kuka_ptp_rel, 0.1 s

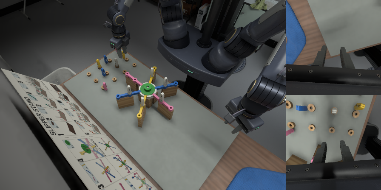R joints -38 28 -55 116 5 43 62, 388 -265 165, 0 1 -100, -98 -21 0, 32. L joints 15 14 -6 105 -21 56 -34, 395 379 209, 0 0 -100, -40 -92 0, 32. Torso joints 535. Base. Camera 814 332 817, -39 -41 -83, -70 71 -2

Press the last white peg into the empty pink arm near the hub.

R: PTP_REL {A1 4.80, A2 1.41, A3 1.36, A4 -0.85, A5 2.15, A6 -1.53, A7 -1.66}
